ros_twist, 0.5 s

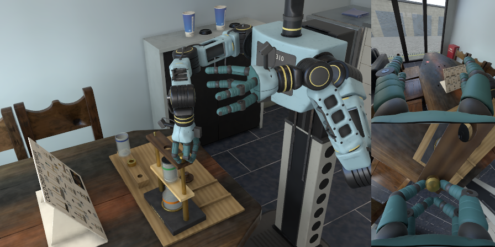R 499 56 314, 0 0 -100, -80 -60 0, 20, tips 19 -18 131, 19 18 131, -19 7 127, -19 -5 127. L 518 271 645, 93 -37 -7, -37 -93 2, 112, tips 19 66 131, 19 -66 131, -19 -66 131, -19 66 131. Base. Camera 900 886 992, -38 -77 -51, -88 47 -6

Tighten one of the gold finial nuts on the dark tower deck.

right_twist: {linear: {x: 0.040, y: -0.002, z: 0.000}, angular: {x: 0.01, y: -0.02, z: -2.07}}
right_gripper: {position: 0.005}
right_thumb: {thumb_x: 0.000, thumb_y: 0.000, thumb_z: 0.000}
right_index: {index_x: 0.000, index_y: 0.000, index_z: 0.000}
right_middle: {middle_x: 0.000, middle_y: 0.000, middle_z: 0.000}
right_ring: {ring_x: 0.000, ring_y: 0.000, ring_z: 0.000}
left_twist: {linear: {x: 0.000, y: 0.000, z: 0.000}, angular: {x: 0.00, y: 0.00, z: 0.00}}
left_gripper: {position: 0.112}
left_thumb: {thumb_x: 0.000, thumb_y: 0.000, thumb_z: 0.000}
left_index: {index_x: 0.000, index_y: 0.000, index_z: 0.000}
left_middle: {middle_x: 0.000, middle_y: 0.000, middle_z: 0.000}
left_ring: {ring_x: 0.000, ring_y: 0.000, ring_z: 0.000}
cmd_vel: {linear: {x: 0.000, y: 0.000}, angular: {z: 0.000}}
